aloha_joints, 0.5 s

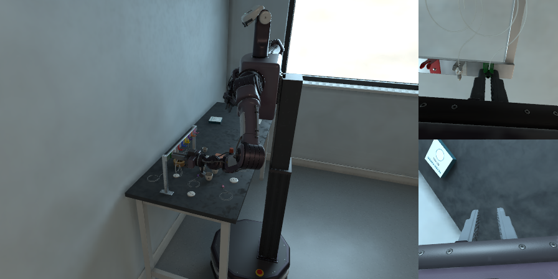R joints 49 113 -83 132 -47 -29 49, 282 -482 219, 24 -29 -93, -78 52 -36, 28. L joints -19 52 -55 111 64 6 33, 407 233 215, 100 -7 0, 7 100 1, 8. Torso joints 881. Base. Camera -54 1323 885, 23 -87 -44, -97 -26 1
[-0.339, 0.913, -0.952, 1.943, 1.118, 0.107, 0.580, 0.08, 0.848, 1.967, -1.447, 2.297, -0.818, -0.504, 0.859, 0.26, 0.881, 0.000, 0.000, 0.000]

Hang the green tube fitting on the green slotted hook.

[-0.340, 0.914, -0.952, 1.943, 1.118, 0.108, 0.580, 0.28, 0.848, 1.966, -1.447, 2.297, -0.817, -0.504, 0.859, 0.26, 0.881, 0.000, 0.000, 0.000]
